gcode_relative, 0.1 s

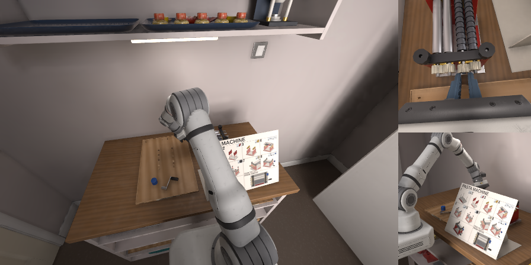R 641 69 967, 0 -53 -85, -100 -1 0, 13. Base. Camera 6 135 1608, 73 -14 -67, -18 -98 0

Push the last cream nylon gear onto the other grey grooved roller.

G91 G1 X0.0 Y-0.5 Z-0.1
